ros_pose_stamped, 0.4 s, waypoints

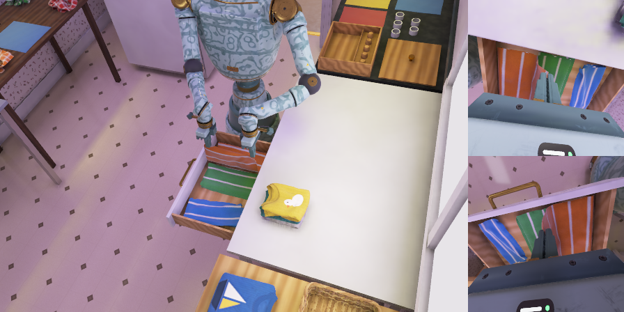R 490 0 852, 13 0 -99, -99 -2 -13, 2. L 485 218 856, 14 7 -99, 99 3 14, 2. Base. Camera 1476 715 2279, -53 -32 -79, -38 92 -11
right_pose: {position: {x: 0.4900, y: 0.0005, z: 0.8516}, orientation: {x: -0.711, y: 0.700, z: -0.045, w: 0.045}}
right_gripper: {position: 0.0018}
left_pose: {position: {x: 0.4850, y: 0.2176, z: 0.8562}, orientation: {x: 0.694, y: 0.716, z: 0.073, w: 0.028}}
left_gripper: {position: 0.0020}
base: {forward: 0.0000, left: 0.0000, turn_left: 0.000}

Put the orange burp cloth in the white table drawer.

right_pose: {position: {x: 0.5087, y: 0.0010, z: 0.8318}, orientation: {x: -0.711, y: 0.700, z: -0.049, w: 0.044}}
right_gripper: {position: 0.0000}
left_pose: {position: {x: 0.5045, y: 0.2176, z: 0.8347}, orientation: {x: 0.694, y: 0.716, z: 0.075, w: 0.030}}
left_gripper: {position: 0.0033}
